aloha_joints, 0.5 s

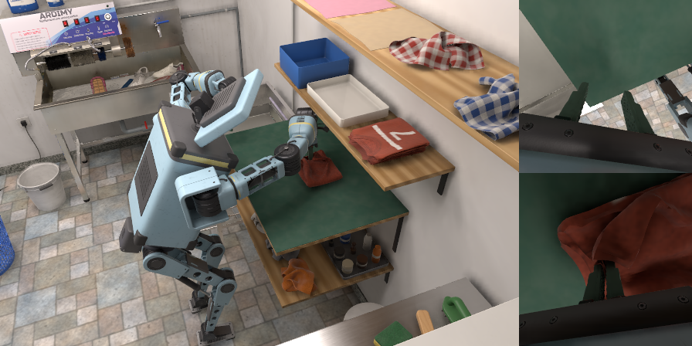R joints 124 -8 -92 52 87 -94 -116, 593 49 913, 7 -12 -99, -9 -99 11, 5. L joints 146 82 -95 141 -72 100 -160, 317 332 982, 1 0 -100, -64 -77 -1, 50. Torso joints 364. Base. Camera -57 -1349 2092, 22 74 -64, 95 -32 -5
[2.543, 1.436, -1.651, 2.455, -1.258, 1.748, -2.797, 0.46, 2.162, -0.138, -1.607, 0.903, 1.526, -1.639, -2.021, 0.05, 0.364, 0.000, 0.000, 0.000]

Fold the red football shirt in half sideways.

[2.543, 1.436, -1.651, 2.455, -1.258, 1.748, -2.797, 0.46, 2.158, -0.120, -1.594, 0.930, 1.523, -1.611, -2.006, 0.24, 0.364, 0.000, 0.000, 0.000]
